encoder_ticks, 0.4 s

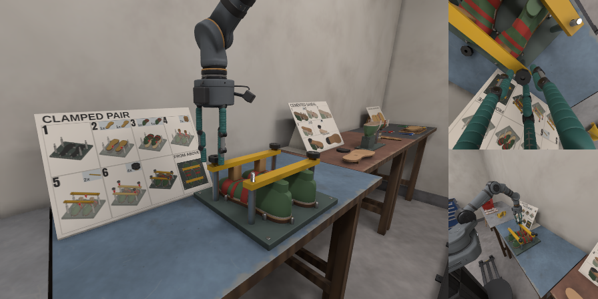R joints -58 44 56 75 -15 58 -86, 589 241 146, 0 0 -100, -100 9 0, 46. Torso joints 837. Base. Camera 147 557 311, 76 -60 -26, -62 -79 0
1391,2550,2683,2899,1873,2703,1065,46,837,0,0,2048

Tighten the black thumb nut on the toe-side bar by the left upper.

1451,2476,2664,2942,1883,2674,556,46,837,0,0,2048
